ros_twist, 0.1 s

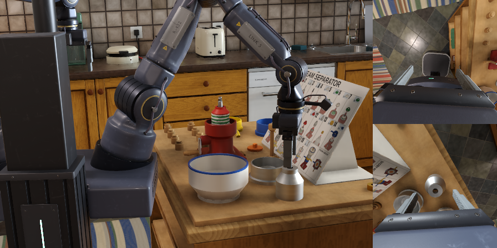R 22 -586 907, 0 0 -100, -96 30 0, 90. L 374 50 1107, 0 0 -100, 0 -100 0, 110. Base. Camera -1197 -342 1328, 97 2 -26, 1 -100 -4

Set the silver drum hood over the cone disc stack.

right_twist: {linear: {x: -0.004, y: -0.008, z: -0.153}, angular: {x: 0.00, y: 0.00, z: 0.00}}
right_gripper: {position: 0.090}
left_twist: {linear: {x: 0.000, y: 0.000, z: 0.000}, angular: {x: 0.00, y: 0.00, z: 0.00}}
left_gripper: {position: 0.110}
cmd_vel: {linear: {x: 0.000, y: 0.000}, angular: {z: 0.00}}
